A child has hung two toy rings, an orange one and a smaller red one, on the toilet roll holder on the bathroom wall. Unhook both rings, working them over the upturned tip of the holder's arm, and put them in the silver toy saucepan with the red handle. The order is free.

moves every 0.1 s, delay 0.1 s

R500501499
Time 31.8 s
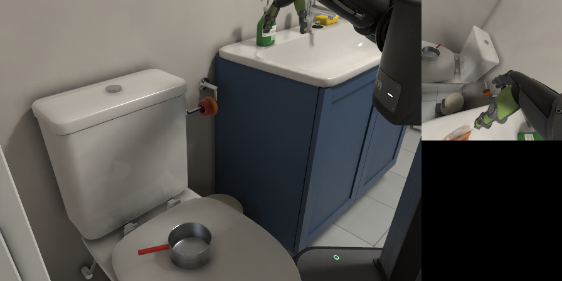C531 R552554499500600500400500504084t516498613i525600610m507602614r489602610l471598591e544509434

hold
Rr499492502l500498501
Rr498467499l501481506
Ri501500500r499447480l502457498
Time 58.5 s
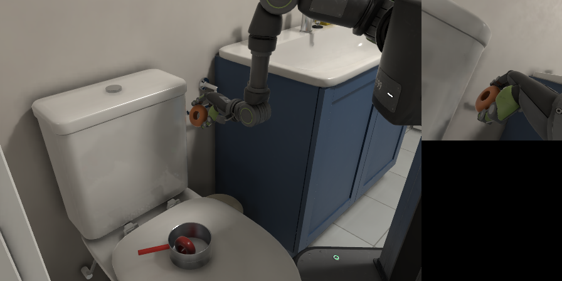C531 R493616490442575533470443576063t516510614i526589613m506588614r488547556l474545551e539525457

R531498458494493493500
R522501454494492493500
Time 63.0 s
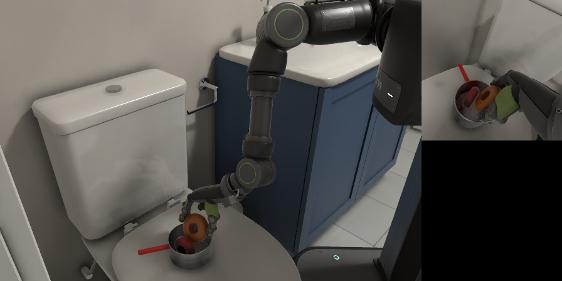C531 R490648405478596481423495563063t517510614i526590613m506588614r488548555l474545550e537540433

Rt500499500i500501500
Rt500499500i500503499m500503500
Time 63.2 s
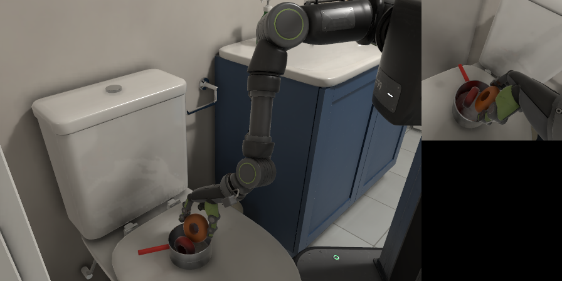C531 R490648405478596481423495563065t517507614i526590613m506588614r488548555l474545550e536540433

Rt500498500i500503499m500503500
Rt500495500i500506499m500507500r500500501l500500501
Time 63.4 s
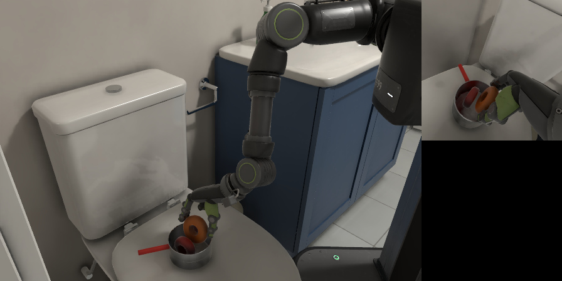C531 R490648405478596481423495563067t517507614i526590612m506590615r488548555l474545550e536540433

Rt500491500i500511497m500512500l500499503
Ri500510497r500499505l500499505
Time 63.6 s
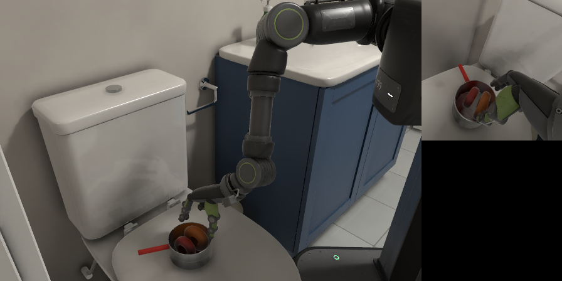C531 R490648405478596481423495563072t516504614i526592612m506594615r488548555l474545551e536540433

Rr500499504
Rr500499506
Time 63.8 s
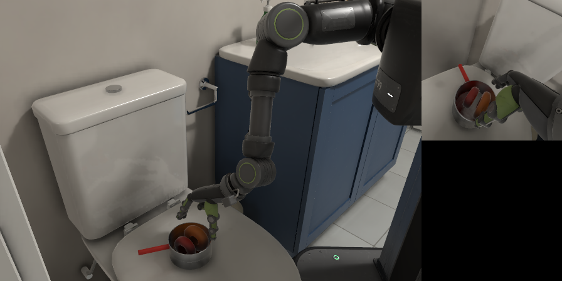C531 R490648405478596481423495563084t516499614i526599610m507601615r488547558l474544554e536540433

hold
R500500500r500500504l500500503
